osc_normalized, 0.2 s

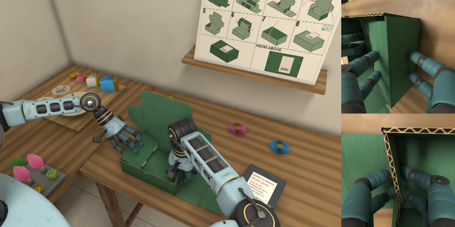R 481 -143 778, -1 0 -100, -1 100 0, 0, tips 18 -6 130, 19 7 126, -19 7 125, -19 -7 125. L 490 61 816, -2 -66 -75, 2 75 -66, 45, tips 18 25 131, 19 -36 131, -19 -36 131, -19 26 131. Base. Camera 24 -354 1509, 66 36 -66, 45 -89 -3

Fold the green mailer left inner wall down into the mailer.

[0.000, 0.000, 0.000, 0.000, 0.000, 0.000, 1.00, 0.000, 0.000, 0.000, 0.000, 0.000, 0.000, 0.000, 0.000, 0.000, 0.000, 0.000, 0.000, -0.003, -0.038, -0.022, 0.399, -0.004, -0.002, 0.37, 0.000, -0.015, -0.006, 0.000, 0.051, -0.003, 0.000, 0.052, -0.003, 0.000, -0.033, -0.013, 0.000, 0.000, 0.000]
